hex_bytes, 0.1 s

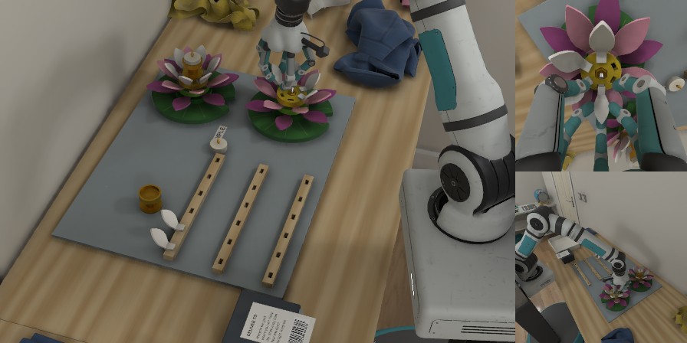R 79 1134 1450, -9 100 4, -100 -9 3, 41, tips 0 -41 147, 39 -13 146, 12 15 148, -15 22 147, -16 -7 147. Base. Camera 1246, 2 71 71, 100 -3 0

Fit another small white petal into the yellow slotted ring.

8017FD81C800800800D4C800800800800800800800800800800800800800800800800800800
